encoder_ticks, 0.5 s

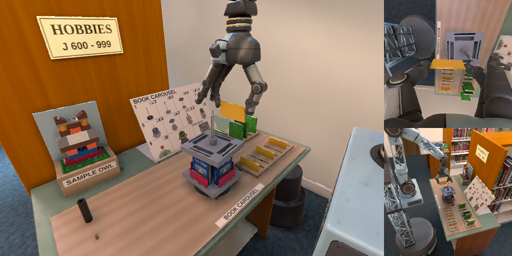R joints -9 -3 -10 137 4 46 1, 438 6 328, 0 5 -100, 100 -7 0, 78, tips 0 -52 176, 30 103 174, 0 49 178, -30 95 175. Torso joints 550. Camera 182 450 499, 62 -66 -43, -74 -67 -5
1945,2013,1932,3604,2089,2577,2054,78,0,-52,176,30,103,174,0,49,178,-30,95,175,550

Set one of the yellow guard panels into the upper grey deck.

1892,2157,1986,3540,2075,2501,2186,64,0,-36,174,30,108,170,0,25,174,-30,95,175,550
